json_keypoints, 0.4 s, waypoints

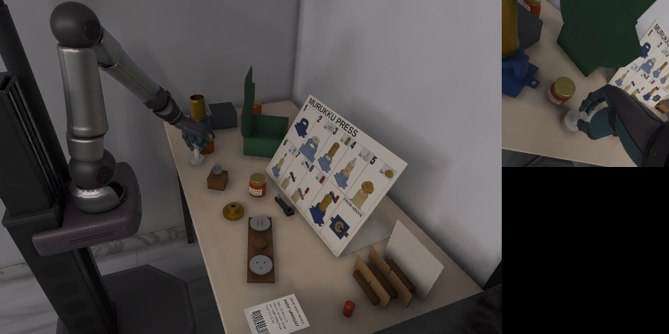R 369 207 63, -1 0 -100, 99 -17 -1, 13, tips 15 33 124, 24 61 125, 7 61 125, -9 40 58, -21 39 53. Base. Camera 213 -826 731, 27 76 -59, 94 -33 1
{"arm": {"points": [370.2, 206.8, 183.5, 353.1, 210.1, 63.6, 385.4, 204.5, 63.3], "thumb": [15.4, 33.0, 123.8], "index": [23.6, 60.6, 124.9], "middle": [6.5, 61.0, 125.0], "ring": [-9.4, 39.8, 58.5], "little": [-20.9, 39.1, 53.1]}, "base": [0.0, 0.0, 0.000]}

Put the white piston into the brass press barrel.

{"arm": {"points": [347.7, 210.2, 254.4, 337.8, 212.0, 134.4, 357.5, 208.4, 134.4], "thumb": [16.3, 42.5, 121.2], "index": [22.8, 55.6, 123.4], "middle": [6.3, 56.4, 123.3], "ring": [-10.3, 41.7, 56.4], "little": [-20.8, 40.1, 51.4]}, "base": [0.1, 0.0, 0.000]}
